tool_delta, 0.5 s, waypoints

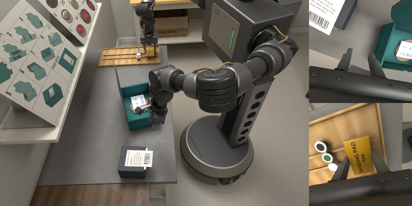R -81 899 1285, 0 100 0, 100 0 -5, 54. L -55 801 595, -22 98 3, -24 -8 97, 40. Base. Camera 943, -4 74 67, 100 6 0

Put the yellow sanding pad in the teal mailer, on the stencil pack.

R330484439500500486497 L500500500 B500500500
